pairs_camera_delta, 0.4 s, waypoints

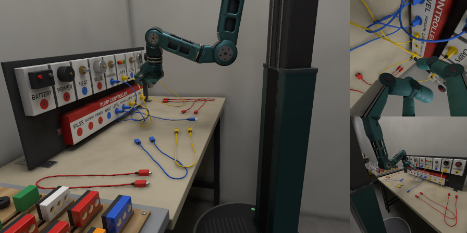R -128 -141 1095, -33 40 85, -33 -90 30, 33, tips 0 27 114, 20 12 153, -21 12 152. Base. Camera 372, -5 -95 -30

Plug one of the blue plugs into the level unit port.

position x=+42 y=+18 z=+7 rotation rx=+0.0 ry=+27.5 rz=+8.3 grip=-1 thumb thumb_x=+0 thumb_y=+0 thumb_z=-1 index index_x=+0 index_y=+0 index_z=-1 middle middle_x=+0 middle_y=+0 middle_z=+0 | base forward=+0 left=+0 turn_left=+0.0
